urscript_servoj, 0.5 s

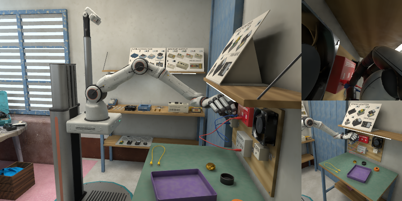R joints 2 53 72 -130 79 126, 889 -260 1043, 54 -63 -56, 3 -65 76, 0, tips 24 54 155, 26 78 157, 9 64 89, -14 62 79, -32 60 72. Torso joints 517. Base. Camera 604 -1299 1297, -13 98 -18, 99 13 1
servoj([0.0323, 0.9316, 1.2480, -2.2772, 1.3854, 2.1912])
rq_move(255)
set_thumb([0.024, 0.054, 0.155])
set_index([0.026, 0.078, 0.157])
set_middle([0.009, 0.064, 0.089])
set_ring([-0.014, 0.062, 0.079])
set_little([-0.032, 0.060, 0.072])
set_torso([0.517])
set_base([0.000, 0.000, 0.0000])

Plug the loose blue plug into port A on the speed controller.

servoj([0.0231, 0.9259, 1.2483, -2.2749, 1.3898, 2.1842])
rq_move(254)
set_thumb([0.030, 0.075, 0.143])
set_index([0.031, 0.057, 0.143])
set_little([-0.031, 0.060, 0.072])
